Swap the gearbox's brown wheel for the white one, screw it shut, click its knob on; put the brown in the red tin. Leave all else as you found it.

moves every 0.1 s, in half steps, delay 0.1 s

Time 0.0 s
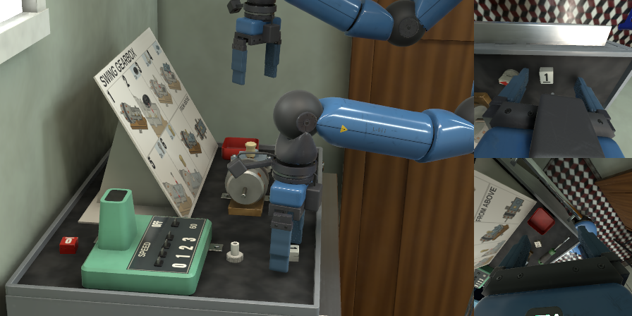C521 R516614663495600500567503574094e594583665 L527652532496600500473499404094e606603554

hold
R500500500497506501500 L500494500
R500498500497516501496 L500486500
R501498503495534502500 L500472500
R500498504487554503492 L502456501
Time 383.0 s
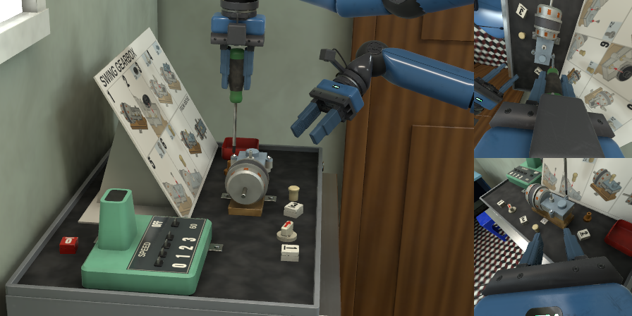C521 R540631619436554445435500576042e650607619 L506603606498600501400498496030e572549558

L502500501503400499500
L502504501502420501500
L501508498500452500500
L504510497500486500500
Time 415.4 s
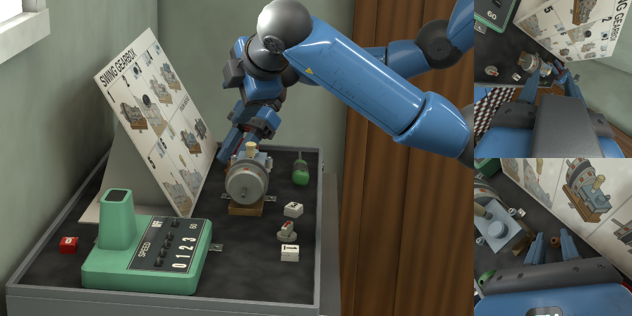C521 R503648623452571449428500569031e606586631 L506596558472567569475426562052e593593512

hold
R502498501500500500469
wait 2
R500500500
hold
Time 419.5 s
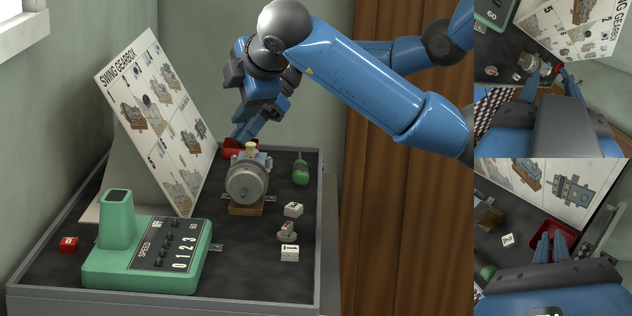C521 R507647652443571459442500581012e610587641 L506596558472567569475426562052e593593512

R500502500500500500518
hold
hold
hold
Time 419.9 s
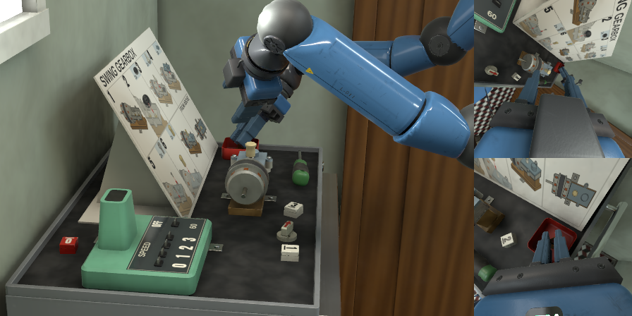C521 R507647652443571459442500581012e610587641 L506596558472567569476426562052e593593512

R500500500
hold
hold
hold
hold
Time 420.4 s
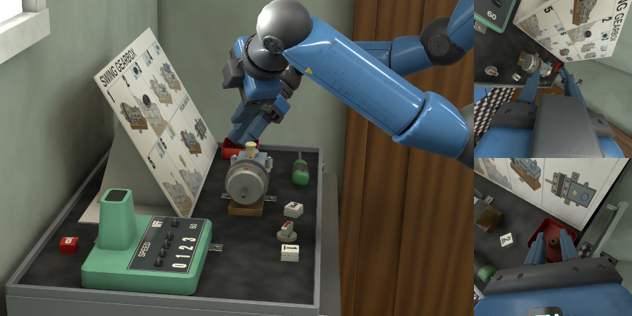C521 R507647652443571459442500581030e610587641 L506596558472567569475426562052e593593512

R504494502
R508490506
R512484511
R520476513500500500505
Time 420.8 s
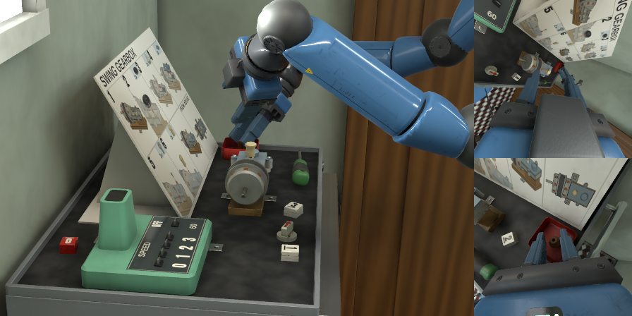C521 R508646652443571459442500581030e611588641 L506596558472567569475426562052e593593512

R528464519
R533454523500500500516
R538446526
R543438531500500500515
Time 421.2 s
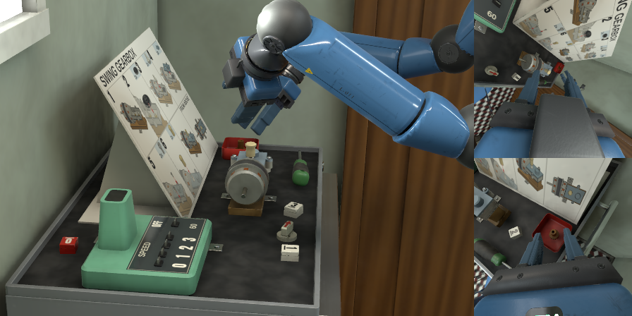C521 R514639657443571459442500581046e617591641 L506596558472567569475426562052e593593512

R546432533
R545432532500500500506
R533448523
R520466514
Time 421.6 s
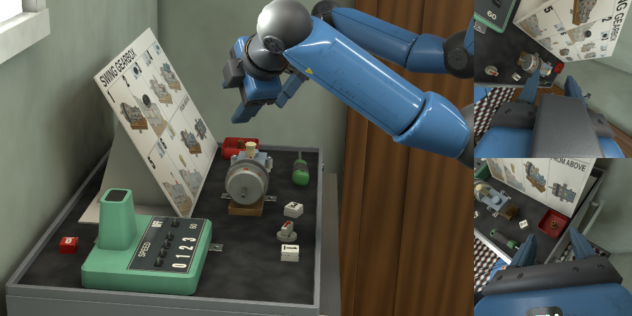C521 R524624664442571460442499582066e622594642 L506596558472567569476426562052e593593512

R510484507
hold
hold
hold
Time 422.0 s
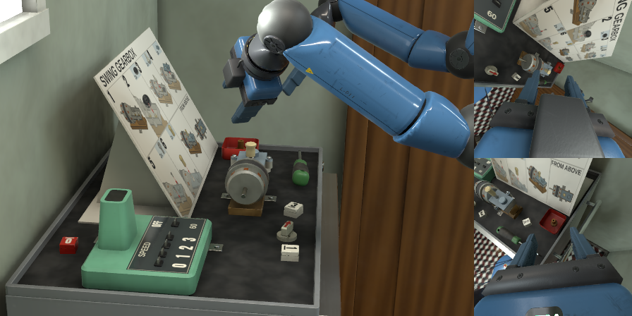C521 R527620666443571460442500582066e623594643 L506596558472567569475426562052e593593512

hold
hold
hold
hold
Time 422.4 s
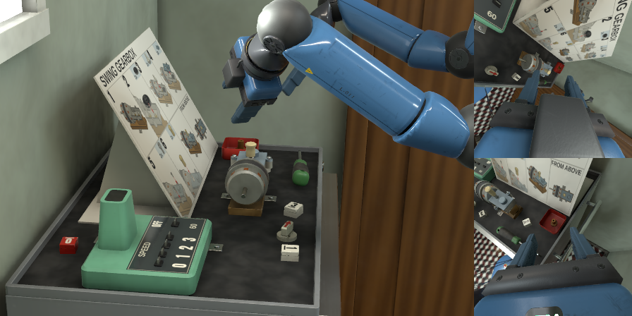C521 R527620666443571460442500582066e623594643 L506596558472567569475426562052e593593512

hold
hold
hold
hold
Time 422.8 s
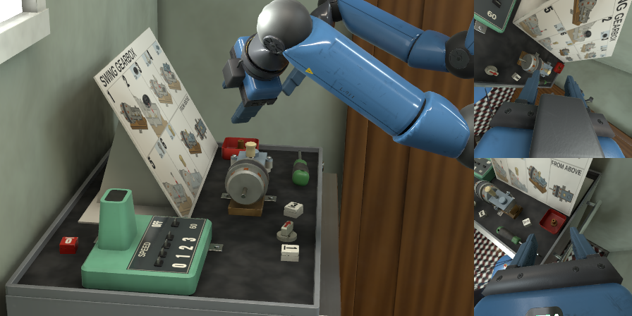C521 R527620666443571460442500582066e623594643 L506596558472567569475426562052e593593512

done
